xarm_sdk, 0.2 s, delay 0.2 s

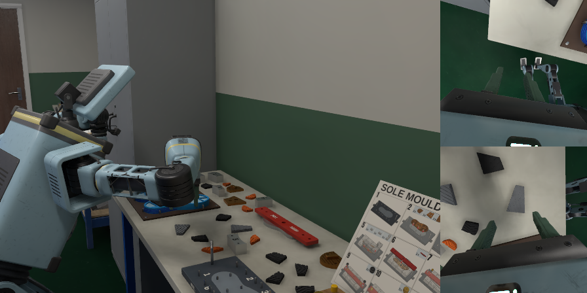R 380 -331 81, 0 0 -100, -92 38 0, 77. L 362 250 124, 0 -1 -100, -28 -96 0, 44. Base. Camera -440 -1464 584, 64 74 -21, 75 -66 -1
right.set_servo_cartesian([380.4, -330.8, 80.8, 180.0, 0.1, -112.6])
right.set_gripper_position(598)
left.set_servo_cartesian([361.9, 249.8, 124.1, 179.7, -0.3, -16.3])
left.set_gripper_position(337)
base.move(0.0, 0.0, 0.0)

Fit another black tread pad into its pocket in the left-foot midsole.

right.set_servo_cartesian([362.6, -432.4, 67.0, 180.0, -0.6, -110.3])
left.set_servo_cartesian([362.2, 249.8, 124.0, 179.8, -0.3, -16.3])
